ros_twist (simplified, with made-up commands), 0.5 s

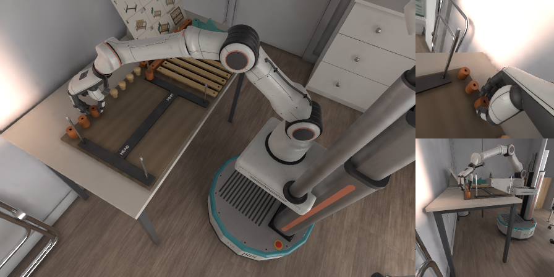R 756 389 827, 0 1 -100, 77 63 1, 24, tips 22 43 176, 33 87 178, 8 89 178, -14 57 87, -30 57 78. Base. Camera 60 635 1617, 27 -46 -84, -79 -61 8

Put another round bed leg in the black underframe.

twist: {linear: {x: -0.063, y: 0.012, z: 0.069}, angular: {x: 0.00, y: 0.00, z: 0.05}}
gripper: {position: 0.009}
thumb: {thumb_x: 0.000, thumb_y: 0.000, thumb_z: 0.000}
index: {index_x: 0.000, index_y: 0.000, index_z: 0.000}
middle: {middle_x: 0.000, middle_y: 0.000, middle_z: 0.000}
ring: {ring_x: -0.002, ring_y: 0.002, ring_z: -0.009}
little: {little_x: -0.002, little_y: 0.004, little_z: -0.010}
cmd_vel: {linear: {x: 0.000, y: 0.000}, angular: {z: 0.000}}
